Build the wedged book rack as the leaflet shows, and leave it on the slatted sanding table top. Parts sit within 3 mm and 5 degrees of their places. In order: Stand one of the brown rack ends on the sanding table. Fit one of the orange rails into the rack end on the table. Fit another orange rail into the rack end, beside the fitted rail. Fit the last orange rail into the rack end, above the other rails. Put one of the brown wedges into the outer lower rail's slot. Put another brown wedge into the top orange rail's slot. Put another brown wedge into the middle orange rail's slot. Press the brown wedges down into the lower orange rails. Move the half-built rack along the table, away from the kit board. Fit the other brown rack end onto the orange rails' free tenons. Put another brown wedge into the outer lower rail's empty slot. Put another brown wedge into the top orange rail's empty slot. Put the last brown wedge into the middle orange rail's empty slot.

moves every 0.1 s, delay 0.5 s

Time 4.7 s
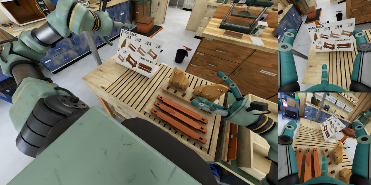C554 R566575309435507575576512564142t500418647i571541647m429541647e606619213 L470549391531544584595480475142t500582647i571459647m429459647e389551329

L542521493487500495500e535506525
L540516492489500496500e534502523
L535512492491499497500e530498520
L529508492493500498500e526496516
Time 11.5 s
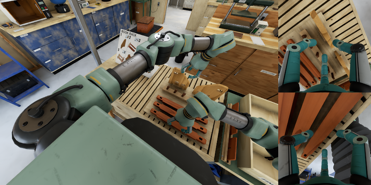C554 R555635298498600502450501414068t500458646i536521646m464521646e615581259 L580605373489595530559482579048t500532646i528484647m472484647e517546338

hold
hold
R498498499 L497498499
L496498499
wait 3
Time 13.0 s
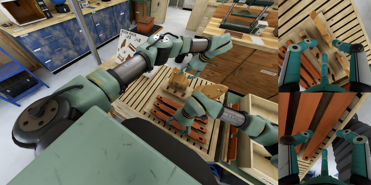C554 R554635297500600500444500417068t500458646i536521646m464521646e614580262 L579608374489595530559482579041t500529646i524486646m476486646e517547338

hold
L498499499t500496500i496502500m504502500
Lt500495500
Lt500495500i495502500m505503500
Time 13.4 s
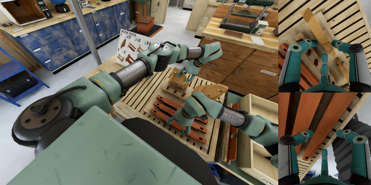C554 R554635297500600500444500417068t500458646i536521646m464521646e614580261 L578619377489595529558483579042t500529647i525486647m475486647e518554337

Lt500495500i495503500m505503500
Lt500495500i495503500m505503500
Lt500495500i495503500m505503500
Lt500495500i495503500m505503500
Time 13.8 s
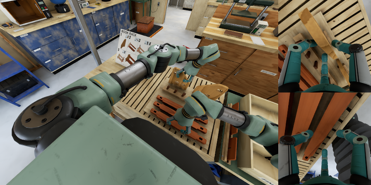C554 R554635297500600500444500417068t500458646i536521646m464521646e614580261 L578620378489595529558483579040t500528647i524486647m476486647e518556337

Lt500499500i495503500m505503500
Li495503500m505503500
Lt500500499i495504499m506504499
Li494504499m506504499
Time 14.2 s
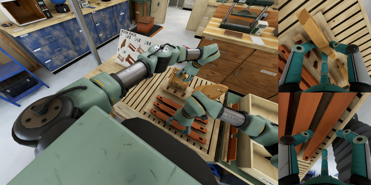C554 R554635297500600500444500417068t500458646i536521646m464521646e614580261 L578621378489595529558483579027t500521647i518489647m482489647e518556337

Li497502499m506504499
Li500501499m505504499
Lm505504499
Lt500498499i501500500m505504499
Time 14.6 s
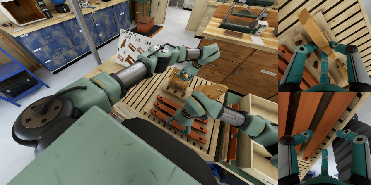C554 R554635297500600500444500417068t500458646i536521646m464521646e614580261 L578620378489595529558483579020t500522647i514492647m486491648e518556337

Lt500492497i492505496m508506495
Lt500479490i478513485m521514482
Lt500469482i468519472m530520469
L498497498t500467480i468519469m531521466
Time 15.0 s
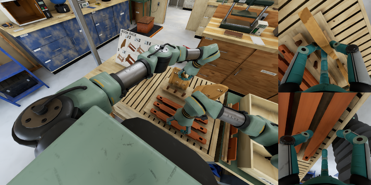C554 R554635297500600500444500417068t500458646i536521646m464521646e614580261 L578621378489595529558483579015t500523647i511493646m492494647e518556337

L498489499i469519470m531521467
L498479499t500469481
L498467499
L498461498t500471482
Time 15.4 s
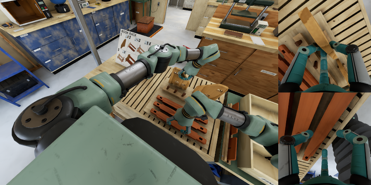C554 R554635297500600500444500417068t500458646i536521646m464521646e614580261 L578621378489595529558483579009t500522647i507495645m496495645e518556337

L498462498
L498467498
L498478498
hold
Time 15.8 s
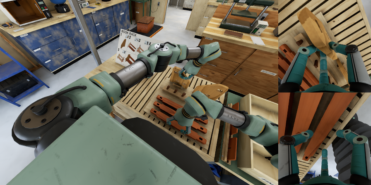C554 R554635297500600500444500417068t500458646i536521646m464521646e614580261 L578617378489595529558483580008t500519646i506494644m497494645e518555337

hold
hold
hold
R499506499 L490498496501504500500
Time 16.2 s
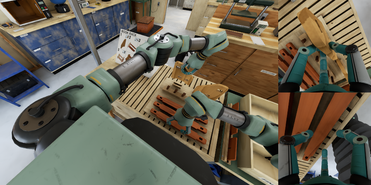C554 R554635297500600500444500417068t500458646i536521646m464521646e614580261 L578606378489595529558483579008t500519645i506494644m497494645e517547338

R498514499e499505498 L481497493501509500500
R498520499e499505498 L469497490501515500500
R498521499e499505498 L460496488500520500500e447500535
R498520499 L454496486500522500500
R498518499t500504500i497498500m503498500 L452496485500524501500
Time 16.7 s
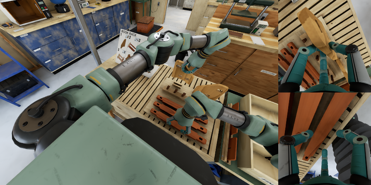C554 R554635297500600500444500417068t500458646i536521646m464521646e614580261 L578605378489595529558483579008t500519645i506494644m497494645e517546338

R499512499t500512500i490494500m510494500 L452496484500524501500
Rt500512500i490494500m510494500 L453496484500525501500
Rt500498500i490494500m510494500 L453496484500524501500
Rt500502499i499498499m501498499 L453497483500524501500
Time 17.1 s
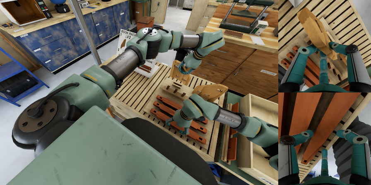C554 R554641297500600500444500417068t500458646i536521646m464521646e613581261 L571605376493595531568482571008t500519645i506494644m497494645e505545347

Rt500509498i496495498m504496498 L454498482500524501500
Rt500516496i493494497m507494497 L454500481500524501500
Rt500515496i491492496m509492496 L455501480500525501500
Ri492491496m508491496 L456502479500524502500
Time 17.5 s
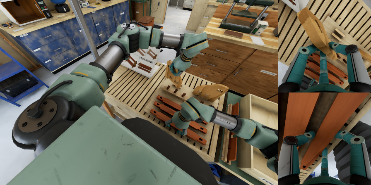C554 R554645297500600500444500417053t500466647i530518647m470518647e613583260 L556604371501595532585482550008t500519645i506494644m497494645e485544355

Rt500512496i494490497m506490497 L456504478500524502500
R500497499i496490497m504490497 L457505477500524501500
R500489499 L458507475500524501500
R498480500 L458508473500525501500
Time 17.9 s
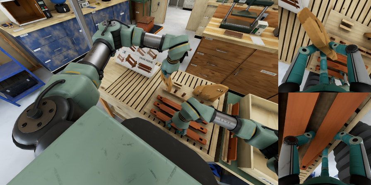C554 R554646297500600500444500417049t500466647i526517646m474517646e614584260 L542604366509595531595483525008t500519645i506494644m497494645e468543359

R491473503500500498500i497490498m502490498 L459509472500525501500
R482471506499500497500 L459510471500525501500
R471477510498500496500i492494497m508494497 L459510471500524501500
R464484513497501495500 L460512472500523501500
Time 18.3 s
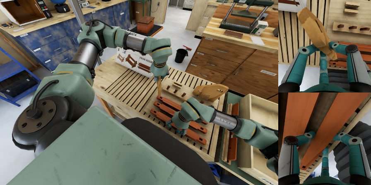C554 R554646297500600500444500417045t500465647i523516645m477516645e614584260 L528605359515595528599485499008t500519645i506494644m497494645e451544360

R464491513496501495500 L467517477500519501500
R470494511497500496500 L476524482500515500500
R481496506i496492498m503493498 L487527489500509500500
Re490496509 L495526493
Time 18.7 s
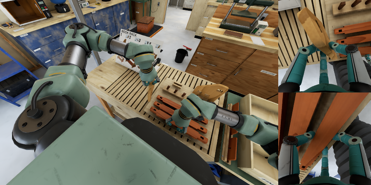C554 R552639298501600500444500417045t500464647i524515645m476515645e612579264 L515609351522595523595485471008t500519645i506494644m497494645e435546357

L499522496
L500518497
L500511498
Ri497491497m503492498
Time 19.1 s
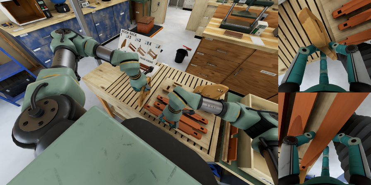C554 R542635303507600496444500417042t500465646i520516644m480516644e602576276 L504614343526595518586486451008t500519645i506494644m497494645e423549353

L499504499t500471483m530522468
R500499500
hold
hold
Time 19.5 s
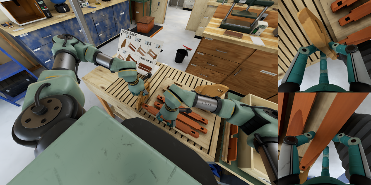C554 R540635303507600495444500417042t500465647i520516644m480516644e600575278 L503623342526595517584486447008t500519645i506494644m497494645e421554352

Ri498491498m502491498
hold
R502499499
hold
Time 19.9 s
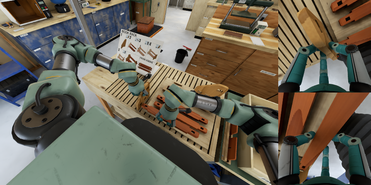C554 R540635304507600495444500417042t500465647i520516644m480516644e600575278 L503623342527595517584486447008t500519645i507494644m497494645e421554352

hold
hold
hold
R495498502501500498500
R491498505501500497500
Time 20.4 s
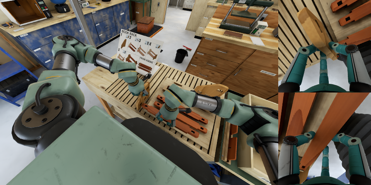C554 R540635304507600495444500417042t500465647i520516644m480516644e600575278 L503623342527595517584486447008t500519645i506494644m497494645e421554352

R487499507
R487500508i499491498m501491498
R485501509e484495512
R482501512e482492514
R479501514501500500500e477492516
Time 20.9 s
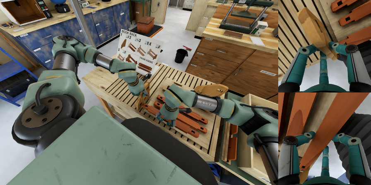C554 R539635304508600496444501417042t500465647i520516644m480516644e600575278 L503623342527595517584486447008t500519645i506494644m497494645e421554353

R477501515
R480501513
R485502510501500502500
R492505505503500504500
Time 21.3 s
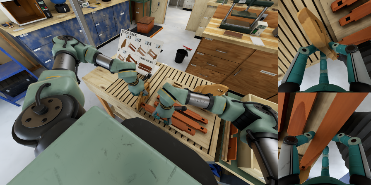C554 R535636307510599496444502417042t500465647i520516644m480515644e595574282 L503623342527595517584486447008t500519645i506494644m497494645e421554352

R498506501504500505500t500510497i497495498m503495498 L500504498
R500505498504500505500t500504499i499498499m501498499
R501502498502500503500t500499500i501500500m499500500
Rt500498500i502501500m498501500
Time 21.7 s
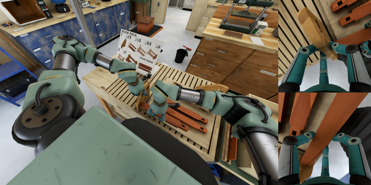C554 R528636312510599497444503417042t500465647i520515644m480515644e588572287 L503623342527595517584486447008t500519645i506494644m497494645e421554352

Rt500497500i503501500m496501500
Rt500497500i504502500m496502500
Rt500495500i510504502m489504502
Rt500498500i511503502m490503502
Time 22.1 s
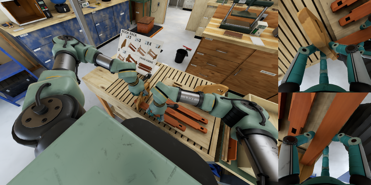C554 R527638313505600500444503417043t500464647i520516644m480516644e588575286 L503623342527595517584486447008t500519645i506494644m497494645e421554353

Rm491502502
Rt500501500i505501501
R500498499t500500499i504501501m496501501
R500488499t500499500
